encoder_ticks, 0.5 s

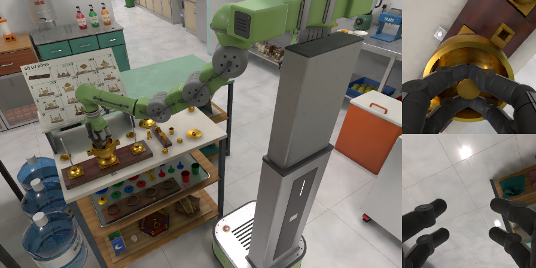R joints 44 -21 67 82 122 151 11, 390 -464 234, 22 -10 -97, 42 91 0, 45, tips 18 -31 147, 18 31 147, -18 30 147, -18 -31 147. L joints 49 42 4 57 134 130 119, 459 622 141, 1 0 -100, -83 -56 -1, 0, tips 19 3 145, 18 -6 146, -18 -4 146, -18 5 146. Torso joints 782. Base. Camera -589 724 901, 68 -41 -61, -53 -85 -3
2545,1809,2809,2978,3437,3770,2170,45,18,-31,147,18,31,147,-18,30,147,-18,-31,147,2601,2530,2099,2697,3568,3527,3400,0,19,3,145,18,-6,146,-18,-4,146,-18,5,146,782,0,0,2048

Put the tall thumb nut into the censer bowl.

2545,1809,2810,2978,3437,3770,2169,46,18,-31,147,18,31,147,-18,31,147,-18,-32,147,2603,2539,2083,2683,3594,3495,3420,0,18,-26,125,18,36,112,-18,37,111,-18,-37,112,782,0,0,2048
